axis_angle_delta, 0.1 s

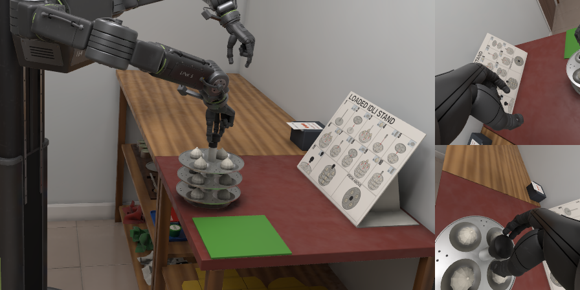R 512 -34 190, -1 -2 -100, 12 99 -2, 46, tips 12 10 104, 20 68 106, 5 69 105, -9 34 55, -18 33 50. L 513 189 351, 0 0 -100, -97 26 0, 25, tips 12 -13 104, 13 -65 105, 5 -37 62, -8 -34 56, -18 -33 50. Base. Camera 869 -1511 703, -21 92 -33, 96 26 9

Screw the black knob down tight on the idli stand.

right position: -0.1 0.0 0.0; rotation: 0.04 0.00 1.00 25.5; gripper: 4.6; thumb: 0.0 0.0 0.0; index: 0.0 0.0 0.0; middle: 0.0 0.0 0.0; ring: 0.0 0.0 0.0; little: 0.0 0.0 0.0
left position: 0.0 0.1 -0.1; gripper: 2.5; thumb: 0.0 0.0 0.0; index: 0.0 0.1 0.0; middle: 0.0 0.0 0.0; ring: 0.0 0.0 -0.1; little: 0.0 0.0 0.0
base: 0.0 0.0 0.0
